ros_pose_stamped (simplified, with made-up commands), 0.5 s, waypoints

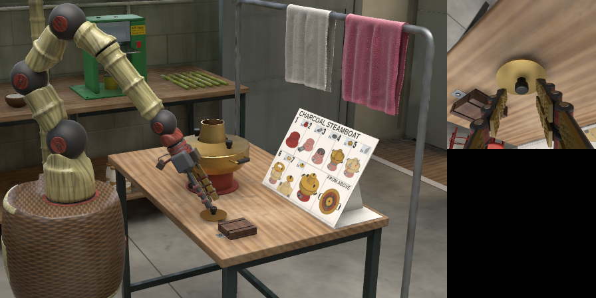R 443 -208 842, 45 -21 -87, 42 91 0, 42. Base. Camera -21 -2004 1620, 26 91 -31, 96 -27 0
pose: {position: {x: 0.4428, y: -0.2076, z: 0.8420}, orientation: {x: 0.209, y: 0.943, z: -0.055, w: 0.253}}
gripper: {position: 0.0423}
base: {forward: 0.0000, left: 0.0000, turn_left: 0.000}

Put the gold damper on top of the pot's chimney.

pose: {position: {x: 0.4509, y: -0.2118, z: 0.8215}, orientation: {x: 0.208, y: 0.943, z: -0.056, w: 0.254}}
base: {forward: 0.0001, left: -0.0002, turn_left: 0.000}
